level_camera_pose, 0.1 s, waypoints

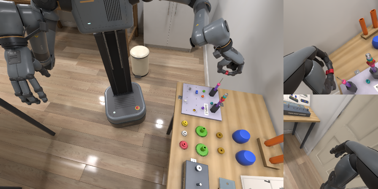R -356 361 300, 0 100 0, 21 0 -98, 96, tips 17 -13 122, 29 106 124, 6 107 125, -18 107 121. L 388 461 444, 6 100 -3, -98 7 20, 0, tips 17 -34 107, 25 -55 109, 6 -45 63, -14 -43 56. Base. Camera 639, -2 81 58, 100 2 0
R411590325500600500521500402096t500500500i500500500m500500500r500500500 L597615361506600497402507520000t500500500i500500500m500500500r500500500 B500500500

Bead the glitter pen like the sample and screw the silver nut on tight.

L597616361506600497401507512000t501496498i500504498
